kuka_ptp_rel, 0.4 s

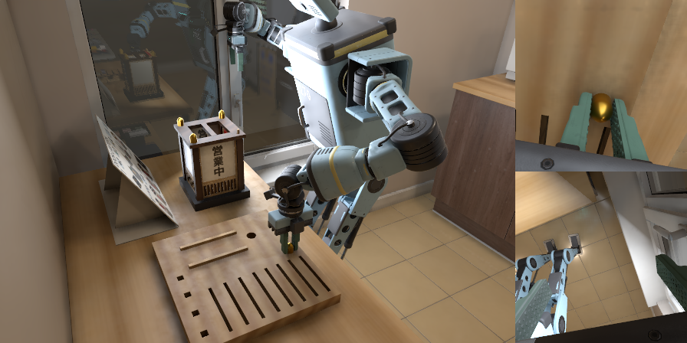R joints 107 93 -60 135 -67 111 -133, 259 -399 346, 0 0 -100, 0 -100 0, 110. L joints 103 79 -117 118 73 -64 -39, 341 416 45, 0 1 -100, -99 -14 0, 21. Torso joints 478. Base. Camera 673 1187 757, -26 -83 -49, -95 31 -1

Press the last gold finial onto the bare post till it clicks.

R: PTP_REL {A1 0.01, A2 0.16, A3 0.01, A4 0.05, A5 0.03, A6 -0.04, A7 -0.10}
L: PTP_REL {A1 2.51, A2 1.87, A3 2.54, A4 3.06, A5 2.05, A6 -4.74, A7 -0.06}
L: GRIP(0.0)
